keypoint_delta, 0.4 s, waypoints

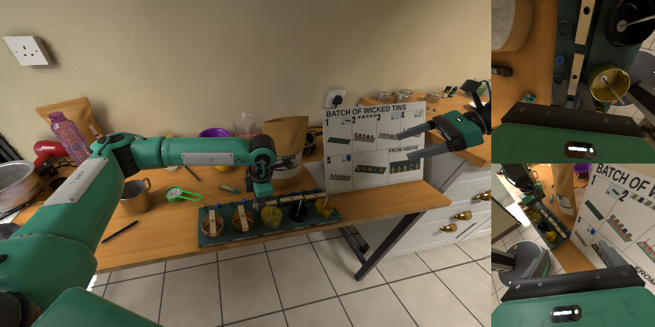R 448 284 443, -72 64 27, 35 0 94, 100. L 42 485 402, 0 100 0, 20 0 -98, 24. Base. Head 18 38. Camera 517, 0 62 79, 100 0 0

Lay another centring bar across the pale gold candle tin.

R500500500 L500498500495499524504499478 B500500500 E499500
